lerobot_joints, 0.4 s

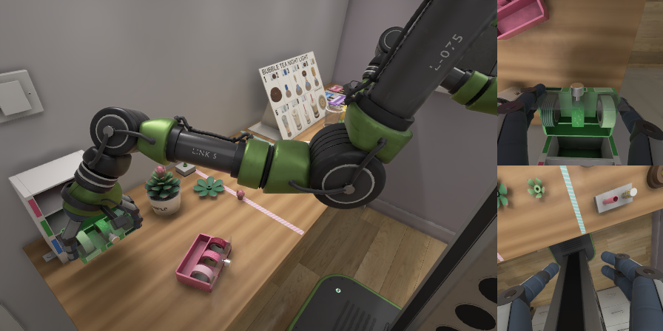R joints -4 -29 137 38 -99 118, 258 -142 985, -11 -1 -99, -22 -97 4, 62, tips 0 -40 145, 12 39 147, -12 39 147. L joints 31 11 88 -28 -70 -118, 515 519 920, 18 -2 -98, 8 100 -1, 108, tips 0 62 148, 12 -59 150, -12 -66 148. Torso joints 743. Base. Camera 82 632 1354, 49 -65 -58, -78 -63 4
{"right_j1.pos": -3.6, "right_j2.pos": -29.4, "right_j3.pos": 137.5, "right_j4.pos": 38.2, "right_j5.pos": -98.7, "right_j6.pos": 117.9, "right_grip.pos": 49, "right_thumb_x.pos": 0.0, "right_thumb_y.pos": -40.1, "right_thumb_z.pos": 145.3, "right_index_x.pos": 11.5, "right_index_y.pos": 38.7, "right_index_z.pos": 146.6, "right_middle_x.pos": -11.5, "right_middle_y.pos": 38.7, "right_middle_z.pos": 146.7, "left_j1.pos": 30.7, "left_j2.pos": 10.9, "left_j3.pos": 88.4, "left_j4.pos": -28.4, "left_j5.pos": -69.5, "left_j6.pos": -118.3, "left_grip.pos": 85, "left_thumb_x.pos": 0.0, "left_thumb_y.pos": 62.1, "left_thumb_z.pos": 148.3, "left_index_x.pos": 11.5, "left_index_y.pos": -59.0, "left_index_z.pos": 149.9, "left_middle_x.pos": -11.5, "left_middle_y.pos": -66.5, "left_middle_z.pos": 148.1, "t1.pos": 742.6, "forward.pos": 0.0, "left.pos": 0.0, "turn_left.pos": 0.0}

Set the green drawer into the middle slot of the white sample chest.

{"right_j1.pos": -3.7, "right_j2.pos": -29.5, "right_j3.pos": 137.5, "right_j4.pos": 38.2, "right_j5.pos": -98.6, "right_j6.pos": 117.9, "right_grip.pos": 49, "right_thumb_x.pos": 0.0, "right_thumb_y.pos": -40.4, "right_thumb_z.pos": 145.3, "right_index_x.pos": 11.5, "right_index_y.pos": 38.9, "right_index_z.pos": 146.5, "right_middle_x.pos": -11.5, "right_middle_y.pos": 38.9, "right_middle_z.pos": 146.6, "left_j1.pos": 30.2, "left_j2.pos": 12.6, "left_j3.pos": 85.8, "left_j4.pos": -29.0, "left_j5.pos": -68.6, "left_j6.pos": -117.3, "left_grip.pos": 74, "left_thumb_x.pos": 0.0, "left_thumb_y.pos": 31.4, "left_thumb_z.pos": 150.3, "left_index_x.pos": 11.5, "left_index_y.pos": -41.9, "left_index_z.pos": 151.9, "left_middle_x.pos": -11.5, "left_middle_y.pos": -31.5, "left_middle_z.pos": 151.1, "t1.pos": 742.7, "forward.pos": 0.1, "left.pos": 0.0, "turn_left.pos": 0.0}
